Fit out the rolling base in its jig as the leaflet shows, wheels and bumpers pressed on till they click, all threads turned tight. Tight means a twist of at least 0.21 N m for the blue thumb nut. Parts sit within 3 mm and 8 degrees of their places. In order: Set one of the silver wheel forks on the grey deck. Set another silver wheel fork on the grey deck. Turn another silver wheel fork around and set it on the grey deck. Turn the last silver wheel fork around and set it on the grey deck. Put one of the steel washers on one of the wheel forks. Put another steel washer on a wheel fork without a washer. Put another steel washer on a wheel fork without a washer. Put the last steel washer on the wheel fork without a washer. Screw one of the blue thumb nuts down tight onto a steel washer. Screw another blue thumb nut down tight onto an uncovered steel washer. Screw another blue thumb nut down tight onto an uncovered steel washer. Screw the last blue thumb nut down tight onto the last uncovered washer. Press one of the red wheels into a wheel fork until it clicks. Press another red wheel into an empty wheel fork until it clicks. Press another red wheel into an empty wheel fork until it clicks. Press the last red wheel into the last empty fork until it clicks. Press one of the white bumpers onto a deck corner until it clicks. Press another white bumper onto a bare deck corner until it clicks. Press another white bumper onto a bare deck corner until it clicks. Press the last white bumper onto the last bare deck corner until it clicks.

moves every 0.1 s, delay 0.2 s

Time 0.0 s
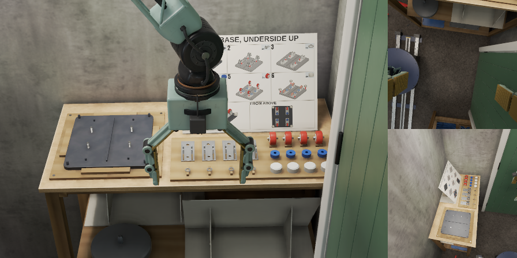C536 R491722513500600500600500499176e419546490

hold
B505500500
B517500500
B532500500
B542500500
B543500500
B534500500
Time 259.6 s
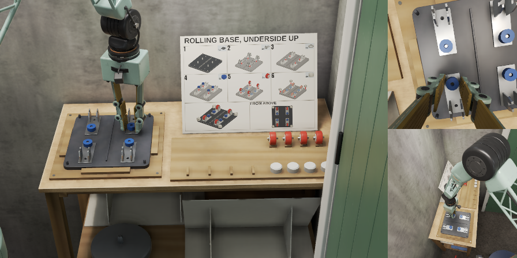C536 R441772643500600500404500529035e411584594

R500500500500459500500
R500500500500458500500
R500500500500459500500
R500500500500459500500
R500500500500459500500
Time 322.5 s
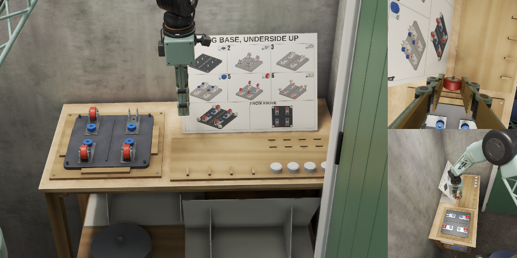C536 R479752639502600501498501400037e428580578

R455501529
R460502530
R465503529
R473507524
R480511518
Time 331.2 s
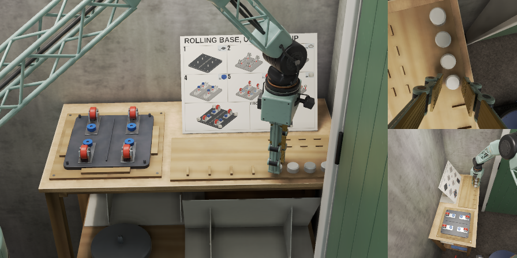C536 R547774595500600500465500406044e472608555

hold
R500499500500500500479
R500500500
hold
hold
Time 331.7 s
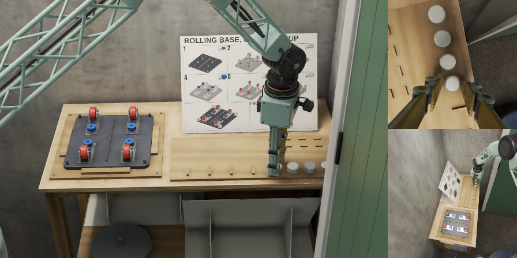C536 R546776595500600500465500406044e473608555

hold
hold
hold
hold
R500488500
R500475500
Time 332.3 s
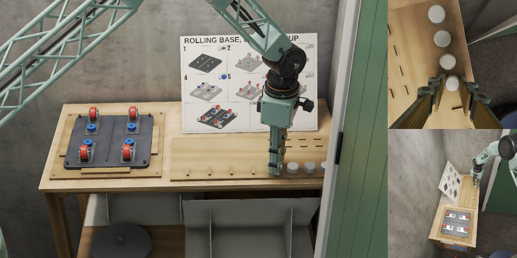C536 R546776595500600500465500406032e473609555

R497459500500498500500
R493453500500497500500
R479456501500497501500
R465466503500497501500
R452484505499496501500
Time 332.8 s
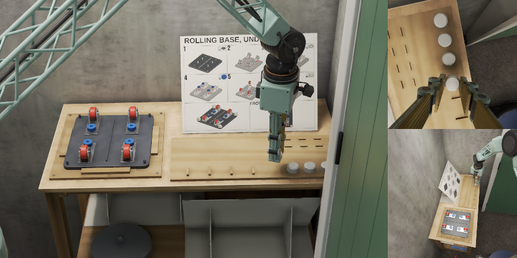C536 R546765595501600500466501406032e467599552

R445494505499496501500
R442500505499496502500
R441500505499496502500
R441500505499496503500
R441500505499497503500
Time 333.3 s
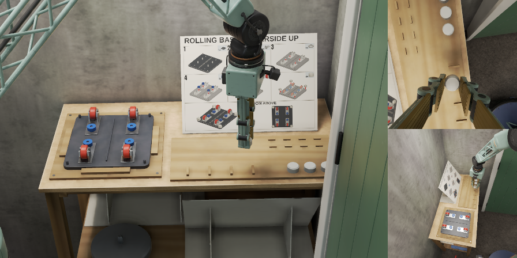C536 R524753597503600501472502404032e451582553

R442500504500497503500
R441500504500496502500
R442500505500496502500
R442500505499497502500
R442501504499497503500
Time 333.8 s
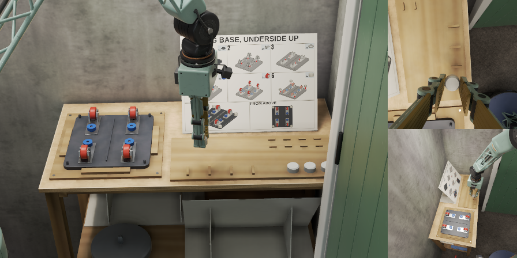C536 R493753599502600501478501402032e436571556

R442501504500496503500
R442500505500496502500
R441500505500497502500
R441500505500497502500
R442500505500496503500
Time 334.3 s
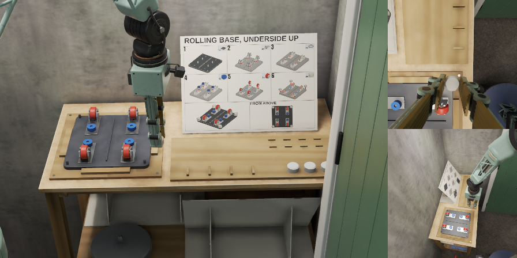C536 R460753601502600501485501401032e420564560

R442500505500496503500
R443500505500496503500
R442501504500496502500
R442501504500497502500
R447501505500497502500
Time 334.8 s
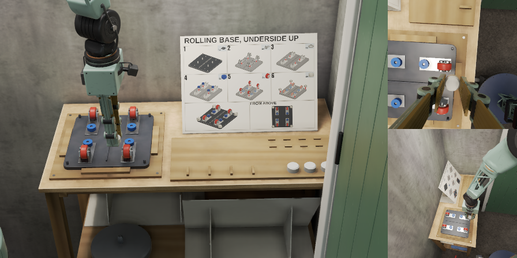C536 R430753603502600501492501400032e403559565

R453502504500497503500
R461507503500497503500
R470512502
R483515502500499502500
R494515501
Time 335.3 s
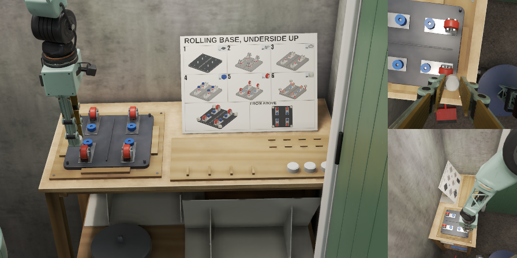C536 R406753604502600500497501400032e387557571

R500510501
R500504501
R500500500
R500500500
R499501500
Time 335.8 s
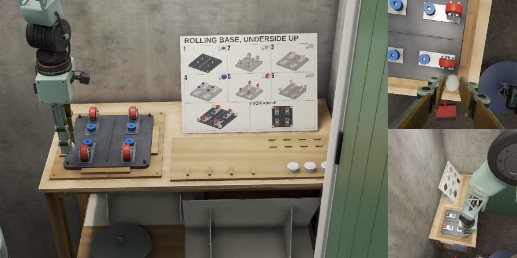C536 R399760604500600500498500400032e388561577

R494506500
R490512500
R492518500
R496519500
R500517500
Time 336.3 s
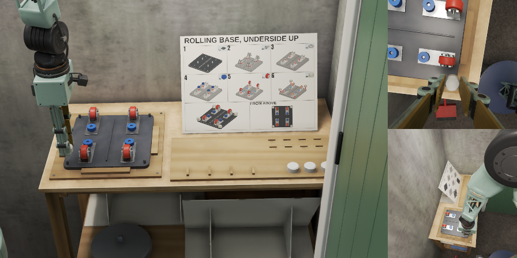C536 R397762604500600500498500400032e387562580

R500513500
R500510500
R500508500
hold
hold
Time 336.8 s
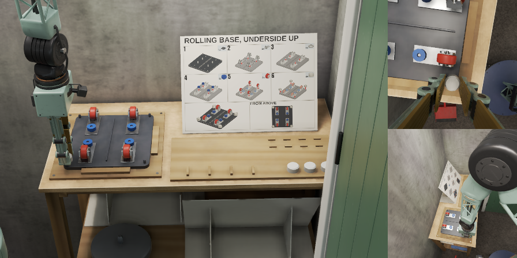C536 R396770604500600500498500400032e389569587

R500500500
hold
hold
R500502500
R500505500
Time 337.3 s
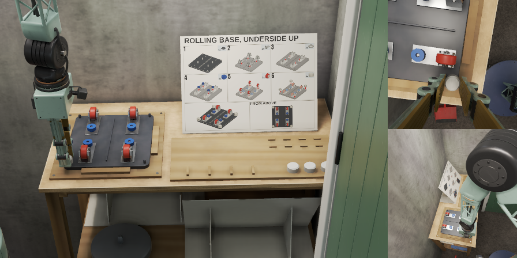C536 R396771604500600500498500400032e390570588

R500506500
R500505500
R500504500
R500505500
R500507500
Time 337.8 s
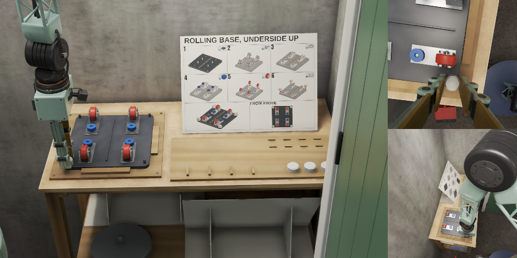C536 R396773604500600500498500400032e390571590

R500507500
R500508500
R500509500
hold
hold
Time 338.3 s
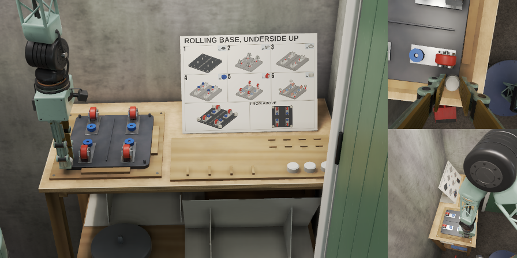C536 R396773604500600500498500400032e391572590

hold
R500505500
R500501500
R500500500
R500499500
hold
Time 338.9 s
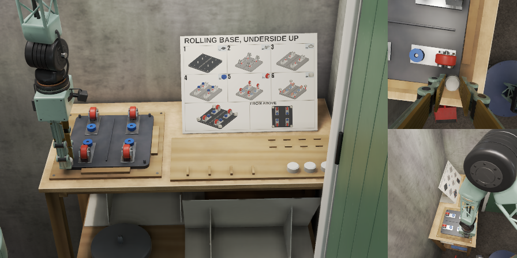C536 R396773604500600500498500400032e390572590

hold
hold
R500499500500499500512
hold
R500499500500500500500
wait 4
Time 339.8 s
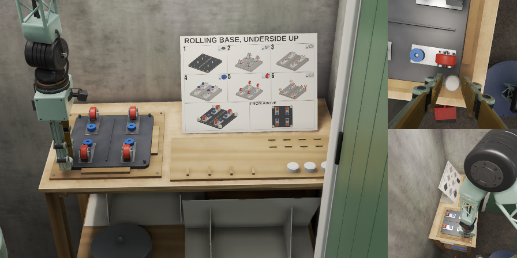C536 R396773604500600500498500400044e390571590

hold
R500484500
R502469500
R514462499500501500500
R530469499500502500500
R546481497499503501500
R554492495499504501500
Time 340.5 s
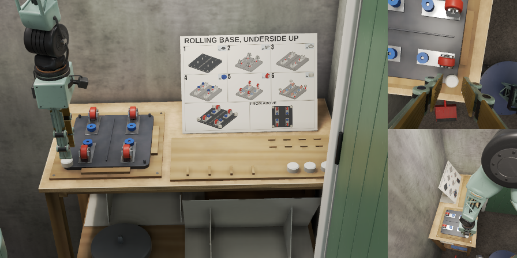C536 R400761604501600501497501400044e388563580

R559499496499504500500
R559500495500503499500
R558500495500503498500
R559501495499504498500
R558501495499504498500
